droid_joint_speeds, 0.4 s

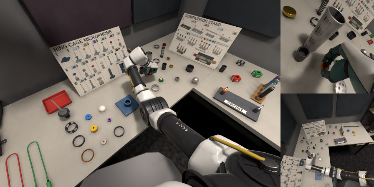R joints 53 -5 48 -38 -85 71, 653 -279 47, 0 0 -100, 36 -93 0, 18, tips 15 30 124, 24 62 125, 6 63 125, -9 40 59, -21 39 53. Torso joints 304. Base. Head -18 48. Camera 101 -27 596, 58 -21 -79, -31 -95 2

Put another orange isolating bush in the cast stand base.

[-0.46, 0.17, 1.12, 0.39, -0.17, -0.97, 0.97, 0.000, 0.000, 0.000, 0.000, 0.000, 0.000, 0.000, 0.000, 0.000, -0.002, 0.002, -0.004, -0.001, 0.002, -0.002, 0.000, 0.000, 0.000, 0.000, 0.00, 0.00]
